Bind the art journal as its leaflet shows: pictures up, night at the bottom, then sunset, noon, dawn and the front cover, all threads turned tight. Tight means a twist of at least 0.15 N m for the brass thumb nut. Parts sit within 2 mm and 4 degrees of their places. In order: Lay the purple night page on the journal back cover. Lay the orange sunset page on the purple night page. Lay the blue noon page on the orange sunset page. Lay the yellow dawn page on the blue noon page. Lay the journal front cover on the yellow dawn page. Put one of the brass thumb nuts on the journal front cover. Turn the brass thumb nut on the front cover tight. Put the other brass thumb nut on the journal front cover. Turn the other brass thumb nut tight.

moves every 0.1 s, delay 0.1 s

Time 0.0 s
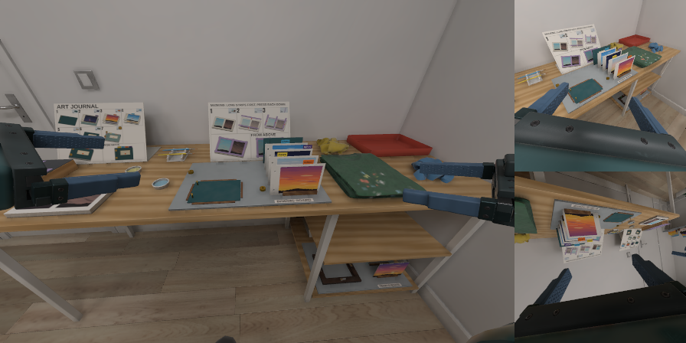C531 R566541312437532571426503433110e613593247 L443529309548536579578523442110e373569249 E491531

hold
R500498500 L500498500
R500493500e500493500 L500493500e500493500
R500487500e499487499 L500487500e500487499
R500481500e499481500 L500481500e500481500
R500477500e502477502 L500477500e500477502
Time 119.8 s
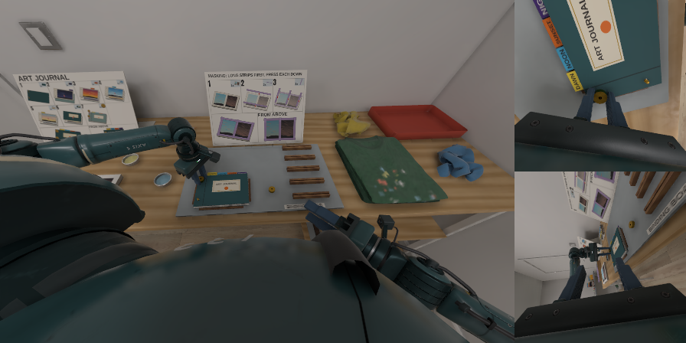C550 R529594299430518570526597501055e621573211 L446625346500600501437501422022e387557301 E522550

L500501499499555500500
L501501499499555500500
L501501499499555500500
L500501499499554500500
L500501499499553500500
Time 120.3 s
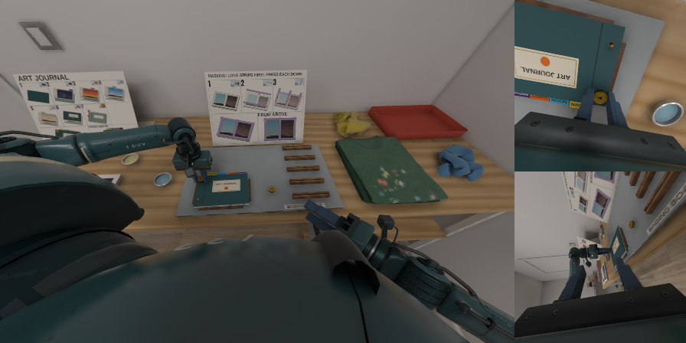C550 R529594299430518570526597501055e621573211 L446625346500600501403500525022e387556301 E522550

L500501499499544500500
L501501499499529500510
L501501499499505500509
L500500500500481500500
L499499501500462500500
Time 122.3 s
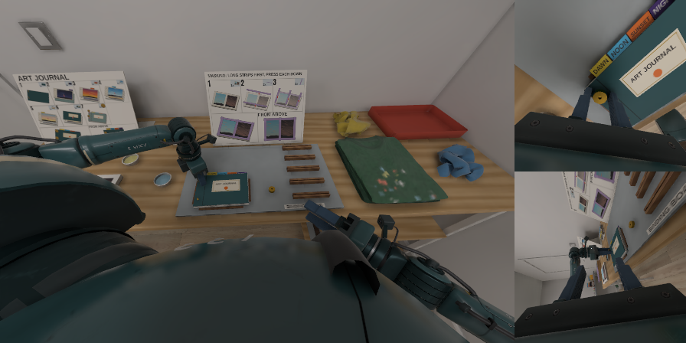C550 R529593299430518570526597501055e621573211 L446625346500600500575500434031e387559300 E522550

L500500500500445501500
L500500500500445501500
L500500500500445501500
L500500500500445501500
L500500500501445501500
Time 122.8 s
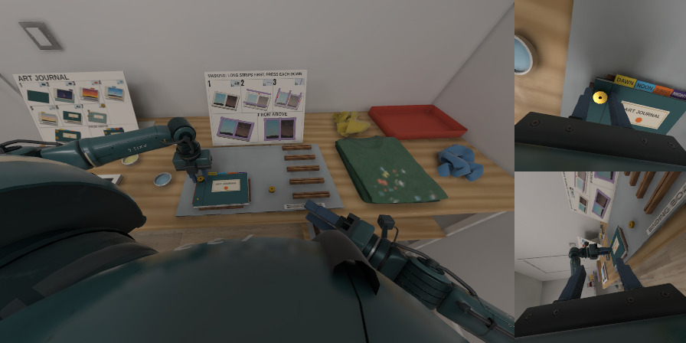C550 R529593299430518570526597501055e621573211 L446625346500600500591500541031e388561299 E522550

L500500500501445501500
L500500499500446500500
L500500500500446500500
L500501500500445501500
L500500500500447501469
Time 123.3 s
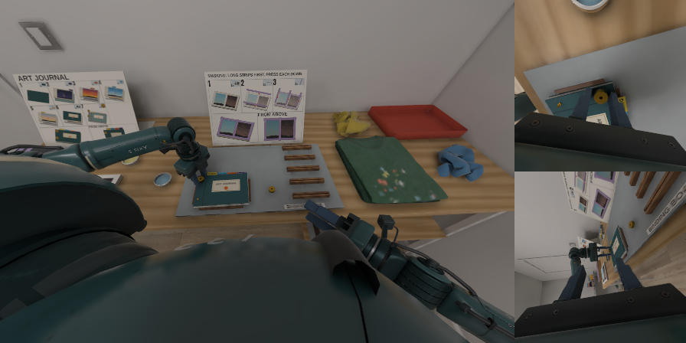C550 R529593299430518570526597501055e621573211 L446625346500600500520500598031e388563298 E522550

L500500500500457500500
L500500500500469500500
L500500500500483500500
hold
hold
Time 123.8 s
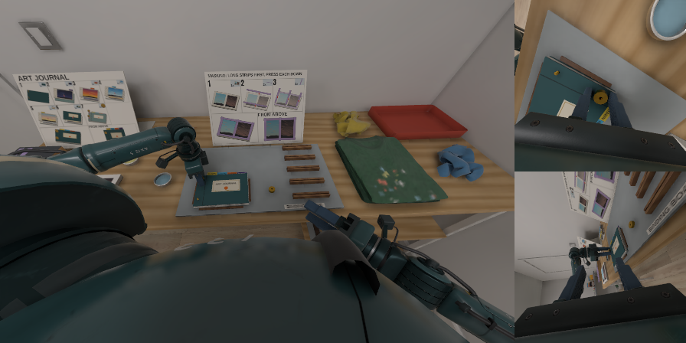C550 R529593299430518570526597501055e621573211 L446625346500600500461500592023e388564298 E522550

hold
hold
hold
L501500499500512500500
L501500499500525500500
L500500499500538500500
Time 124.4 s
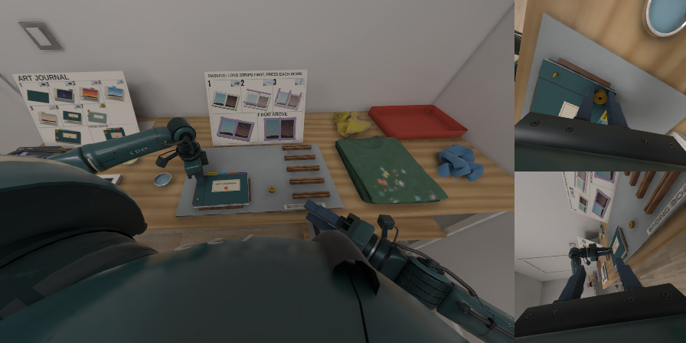C550 R529593299430518570526597501055e621573211 L446625346500600500478500598022e388564298 E522550

L500500499500548500500
L501500499499552499500
L501500499499552499500
L501500499499552499500
L501500499500553499500
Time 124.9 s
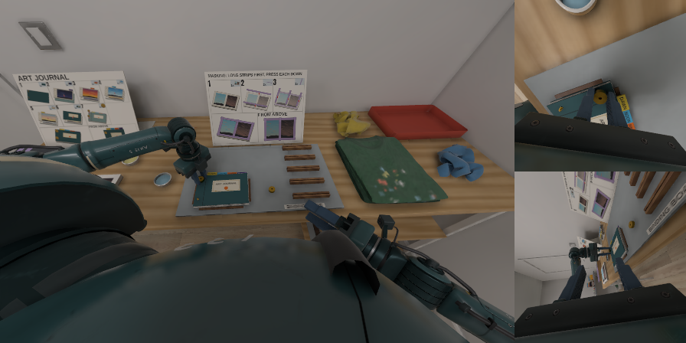C550 R529593299430518570526597501055e621573211 L446625346500600500566500575022e388562299 E522550

L500500499500553499500
L500500499499552500500
L501500499499552499500
L500500499499553499500
L500500499500553499500
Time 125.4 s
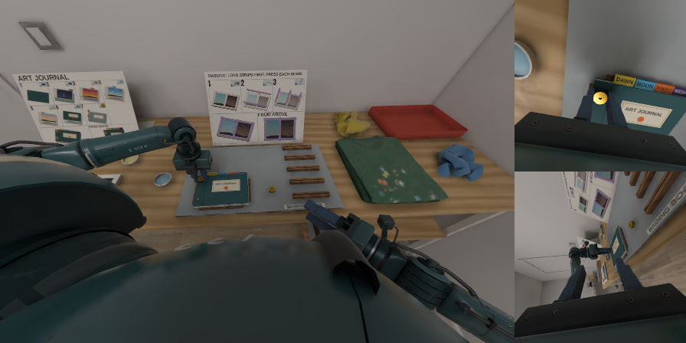C550 R529593299430518570526597501055e621573211 L446625346500600500599500486022e387560300 E522550

L500500499500552499500
L500500499499552499500
L500500499499552499500
L500500499499552499500
L500500499499552499500
